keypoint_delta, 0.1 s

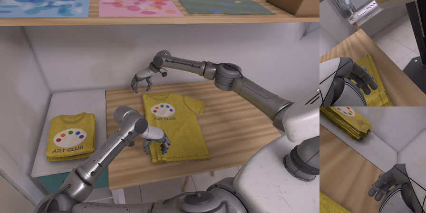R -53 710 869, -2 100 3, -98 -2 -17, 51, tips 13 17 134, 25 84 135, 7 85 135, -11 85 131. L 32 709 453, 3 100 -6, -98 2 -17, 51, tips 13 -17 134, 25 -84 135, 6 -84 135, -11 -84 132. Base. Camera 1557, 5 69 72, 100 -7 0

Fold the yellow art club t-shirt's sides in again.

R514473503495501499504501500t500499500i500500500m500499500r500500501 L513473502496501499505501501t500500500i501500500m500500500r500500500 B500500500
